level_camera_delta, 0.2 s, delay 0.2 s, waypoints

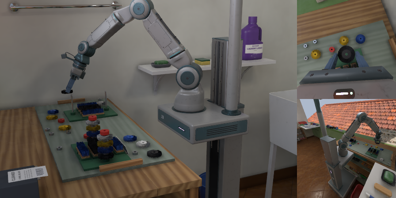R -414 424 1787, -46 89 -8, -19 0 98, 57. Base. Camera 1465, 0 26 97, 100 2 0

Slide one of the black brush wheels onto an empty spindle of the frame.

R520505504500500500490
